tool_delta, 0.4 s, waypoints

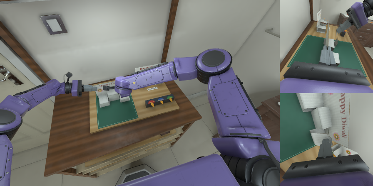R -105 539 454, -16 82 55, -24 -57 79, 0. L -286 534 467, 90 34 27, 29 0 -96, 0. Base. Head -15 51. Camera 667, 0 78 63, 100 0 0

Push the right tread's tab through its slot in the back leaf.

R501522545499500500501 L499500500500500500499 E500500
